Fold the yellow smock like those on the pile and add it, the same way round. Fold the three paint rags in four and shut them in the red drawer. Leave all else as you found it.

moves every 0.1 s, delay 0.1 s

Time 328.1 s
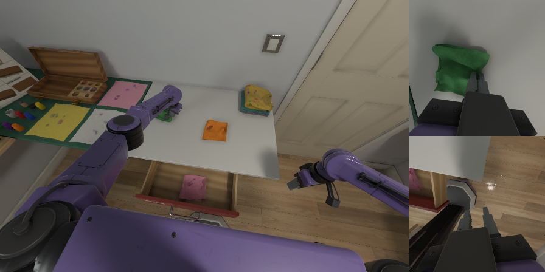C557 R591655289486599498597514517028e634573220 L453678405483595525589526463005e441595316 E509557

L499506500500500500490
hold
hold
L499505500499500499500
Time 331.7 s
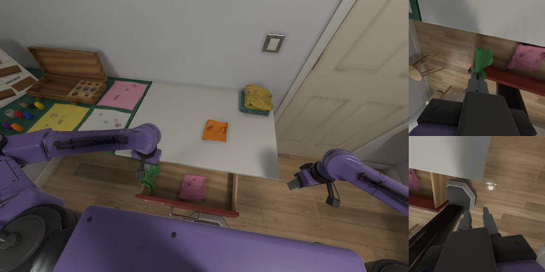C557 R591655289486599498597514517028e634573219 L441652308474596493595524481004e379575286 E509557

L499533497
L500523499502500500500
L500511500
L500502500
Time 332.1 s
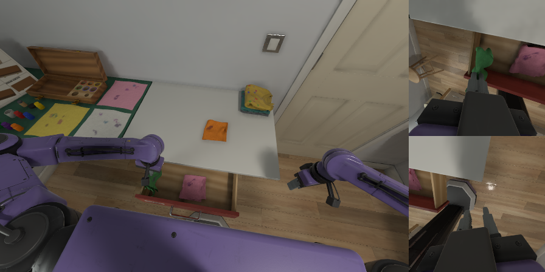C557 R591655289486599498597514517028e634573219 L441662307473596496595526482004e381579288 E509557

hold
hold
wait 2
L499499500
hold
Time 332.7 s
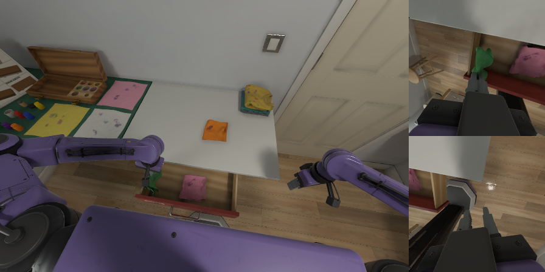C557 R591655289486599498597514517028e634573219 L441663307473596496595526482004e381579288 E509557

hold
hold
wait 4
L493505504501500501500
L487510509502500502500
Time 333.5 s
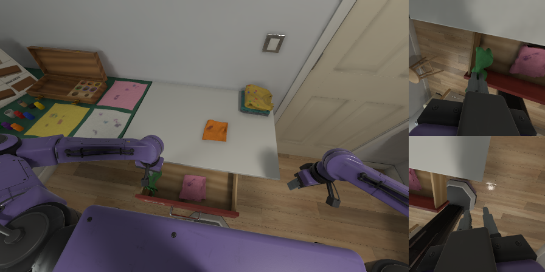C557 R591655289486599498597514517028e634573219 L441662307473596496595526482004e380579288 E509557

L483516512502500503500
L485519512503500503500e499508497
L491524509503500503500
L497528507503500503500
